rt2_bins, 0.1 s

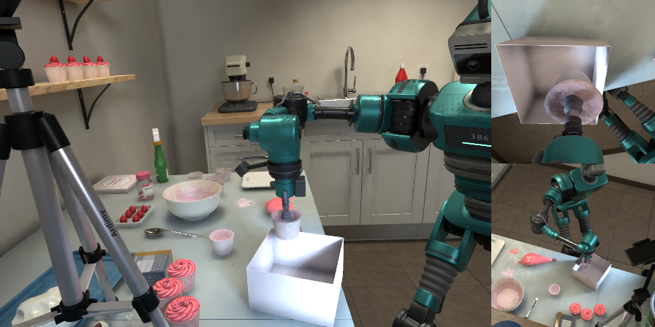R 492 -233 154, 0 0 -100, -75 -66 0, 0. Camera 958 201 477, -61 -73 -30, -75 66 -7

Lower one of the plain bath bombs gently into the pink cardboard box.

0 128 128 117 128 128 128 255
